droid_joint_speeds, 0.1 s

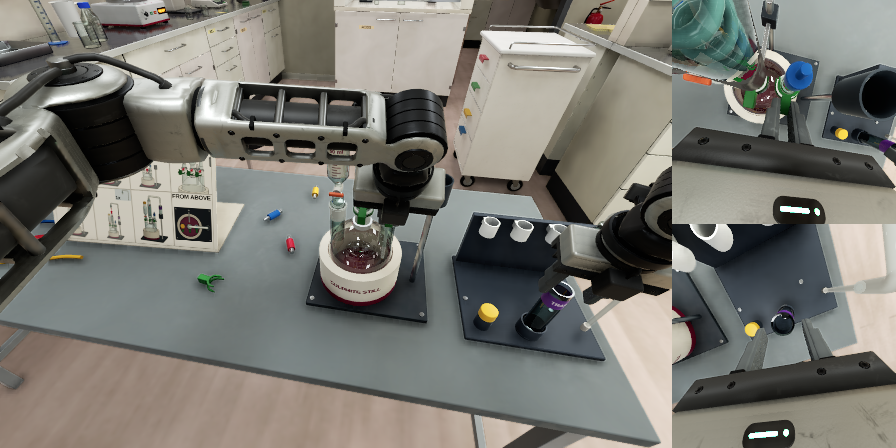R joints 96 67 -105 117 75 -74 65, 429 -293 149, 25 -5 -97, -21 -98 0, 49. L joints 93 11 -94 94 67 -83 83, 493 -23 203, 45 -1 -89, -3 -100 -1, 12. Torso joints 395. Base. Head 8 42. Camera 119 13 515, 74 10 -67, 14 -99 0

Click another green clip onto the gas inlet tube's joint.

[0.00, 0.00, 0.00, 0.00, 0.00, 0.00, 0.00, 0.55, 0.00, 0.00, 0.01, -0.04, 0.01, 0.01, -0.04, 1.00, 0.000, 0.000, 0.000, 0.00, 0.00, 0.00]
